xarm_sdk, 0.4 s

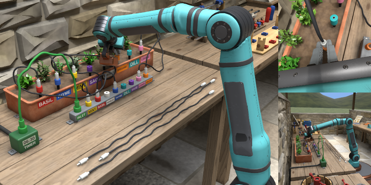R 838 -74 949, 36 -61 -70, -87 -49 -2, 12. Camera -296 969 1527, 61 -65 -46, -72 -69 1
arm.set_servo_cartesian([837.9, -74.0, 949.1, -178.6, -45.4, -61.7])
arm.set_gripper_position(92)

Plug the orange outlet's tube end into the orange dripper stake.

arm.set_servo_cartesian([840.8, -77.9, 921.6, -179.3, -43.0, -61.7])
arm.set_gripper_position(0)
